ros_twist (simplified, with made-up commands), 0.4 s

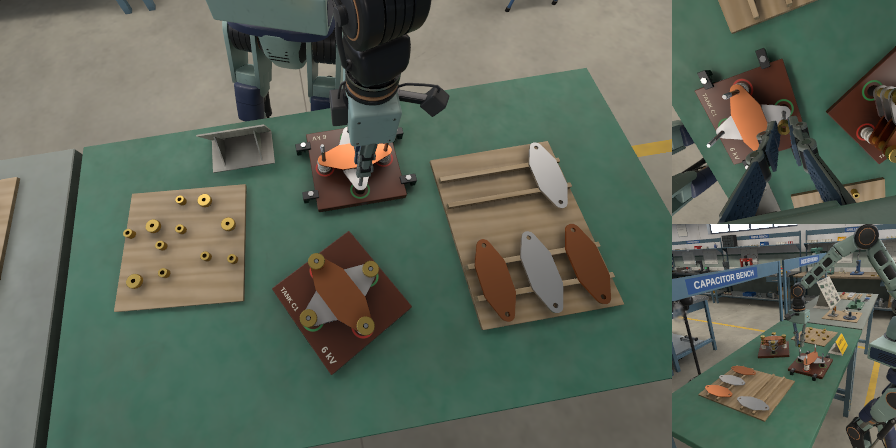R 408 305 129, 0 0 -100, 95 33 0, 16. Base. Camera 687 334 602, -31 -10 -94, -22 97 -3

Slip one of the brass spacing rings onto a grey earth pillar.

twist: {linear: {x: -0.001, y: 0.001, z: -0.026}, angular: {x: 0.00, y: 0.00, z: 0.00}}
gripper: {position: 0.000}
cmd_vel: {linear: {x: 0.000, y: 0.000}, angular: {z: 0.000}}
